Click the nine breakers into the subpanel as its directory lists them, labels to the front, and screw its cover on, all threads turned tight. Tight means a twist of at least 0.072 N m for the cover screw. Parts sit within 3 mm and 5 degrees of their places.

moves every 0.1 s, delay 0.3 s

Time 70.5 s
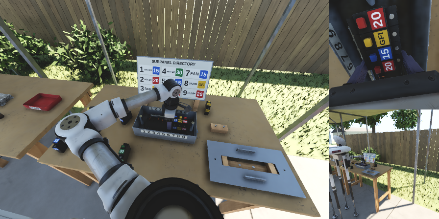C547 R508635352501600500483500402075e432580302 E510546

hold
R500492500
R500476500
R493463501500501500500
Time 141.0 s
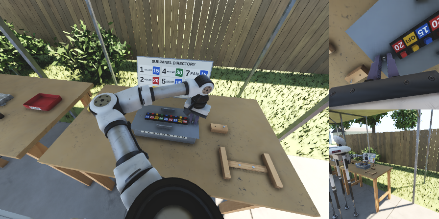C547 R538627347500600500410500543015e451574320 E510546

R500499500500439500500
R500499500500439500500
R500500500500438500500
R500501500500438500500e499495499
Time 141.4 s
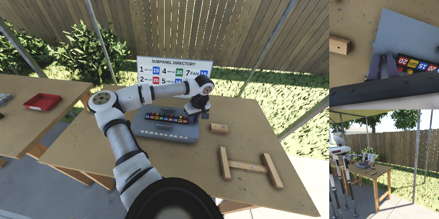C547 R538627347500600500410500456015e451572320 E510546

R500500500500438500500
R500500500500438500500
R500500500500439500500
R500500500500439500500
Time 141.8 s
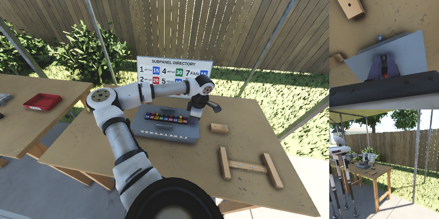C547 R538627347500600500478500402015e452569319 E510546

R500500500500438500500
R500500500500438500500e499492498
R500500500500438500500
R500500500500439500500
